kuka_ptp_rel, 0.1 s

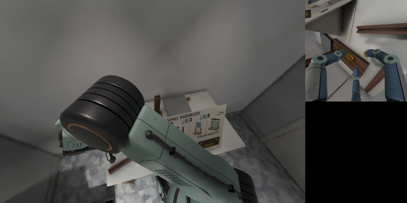R joints -55 42 101 -36 67 9, 293 270 119, 12 -61 -78, 33 77 -55, 58, tips 0 -37 146, 32 19 146, -32 19 146. Torso joints 258. Base. Camera 45 188 758, 58 -18 -80, -30 -96 0

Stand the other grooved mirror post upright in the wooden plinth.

PTP_REL {A1 -0.85, A2 0.28, A3 -0.27, A4 0.42, A5 -0.15, A6 4.66}
GRIP(58.4)
